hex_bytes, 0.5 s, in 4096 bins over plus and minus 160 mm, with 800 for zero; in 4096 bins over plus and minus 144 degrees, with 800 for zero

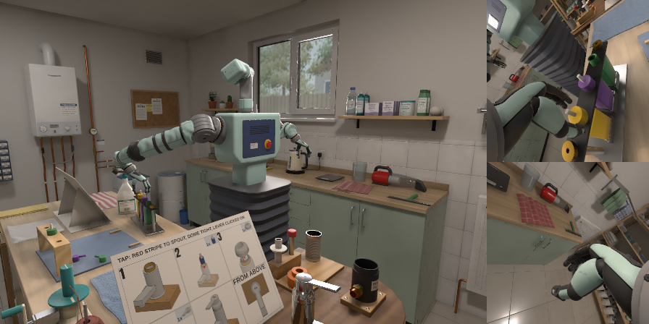R 380 281 1818, 0 100 0, 100 0 -1, 40, tips 12 13 104, 18 66 105, 3 66 105. L -541 412 1463, 0 100 0, -100 0 5, 44, tips 13 -11 105, 18 -68 106, 3 -68 106. Base. Camera 571, 0 17 99, 100 1 0

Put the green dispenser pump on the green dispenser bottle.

7FE8007FF8008008007F68008008008008008008008008009B689E5887FF80068573B800800800800800800800800800800800800
